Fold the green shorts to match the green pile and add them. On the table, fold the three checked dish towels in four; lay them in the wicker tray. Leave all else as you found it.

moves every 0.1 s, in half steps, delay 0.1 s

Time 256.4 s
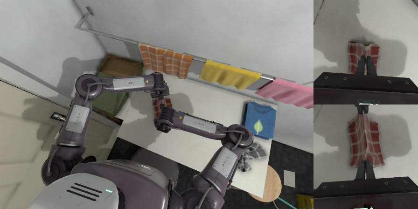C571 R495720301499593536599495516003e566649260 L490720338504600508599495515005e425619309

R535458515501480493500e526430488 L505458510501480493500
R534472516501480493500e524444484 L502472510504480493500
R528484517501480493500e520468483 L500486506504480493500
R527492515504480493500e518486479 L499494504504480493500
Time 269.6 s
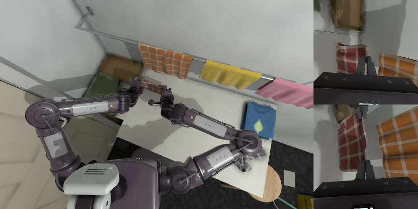C571 R493698344485548587521416550003e576655257 L459698359518553583522416549005e391612283

R498526496e499534502 L498526499e500536497
R498512496e497522503 L497514497e498524496
R497502497
L497498497
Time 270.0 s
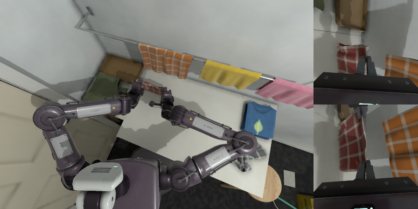C571 R493703344485548587521416550003e576662257 L459704359518553583522416549005e390619282

hold
hold
hold
hold
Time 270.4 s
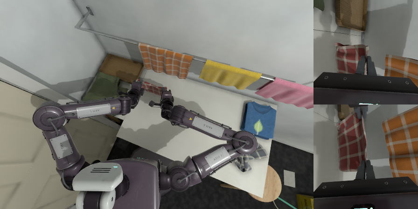C571 R493703345485548587521416550003e576662258 L459704359518553583522416549005e390619282

hold
hold
hold
hold
